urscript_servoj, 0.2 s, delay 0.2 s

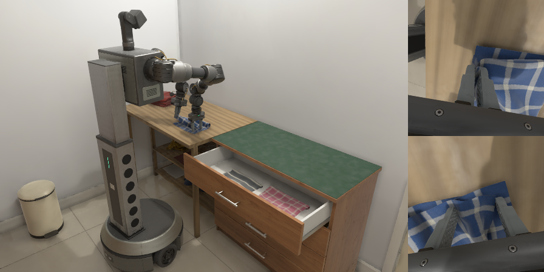R joints 81 9 -122 91 -56 -10 88, 464 -100 797, 0 0 -100, -99 11 0, 57. L joints 86 5 -119 83 -66 14 68, 456 94 855, -27 5 -96, 95 -16 -27, 6. Torso joints 807. Base. Camera -984 -1543 1670, 66 63 -41, 68 -73 -2
servoj([1.4082, 0.1522, -2.1360, 1.5827, -0.9817, -0.1675, 1.5324]) # right
rq_move(122) # right
servoj([1.4941, 0.0951, -2.0752, 1.4545, -1.1548, 0.2377, 1.1939]) # left
rq_move(241) # left
set_torso([0.807])
set_base([0.000, 0.000, 0.0000])

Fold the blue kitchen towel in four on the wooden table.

servoj([1.4096, 0.1518, -2.1352, 1.5828, -0.9835, -0.1646, 1.5334]) # right
servoj([1.4640, 0.0975, -2.1139, 1.4353, -1.1023, 0.2088, 1.2118]) # left
rq_move(239) # left
set_torso([0.806])
